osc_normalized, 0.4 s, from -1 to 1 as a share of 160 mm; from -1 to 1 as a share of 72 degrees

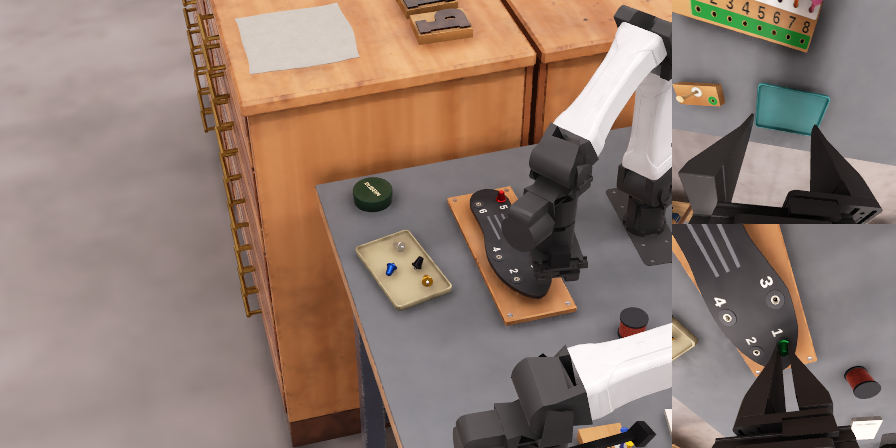R 275 -187 832, 1 -2 -100, -100 8 -1, 12. L 396 295 889, 1 -4 -100, -4 100 -4, 75. Camera 725 1032 2048, -8 -75 -66, -99 16 -6

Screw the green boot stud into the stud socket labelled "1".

[-0.002, 0.001, 0.000, 0.007, -0.011, -0.694, 0.96, 0.000, 0.000, 0.000, 0.000, 0.000, 0.000, -1.00]
